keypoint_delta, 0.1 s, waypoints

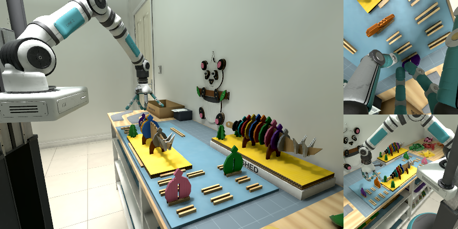R -174 216 1137, 0 100 -1, -41 1 91, 14, tips 0 -15 147, 111 -36 131, 9 12 146, -9 12 147, -109 -35 133. Base. Camera 371, 0 22 97, 100 1 0

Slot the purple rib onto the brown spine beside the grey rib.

R481523571503500505502499505t500500500i503499497m500501500r500500500l496499496 B500500500
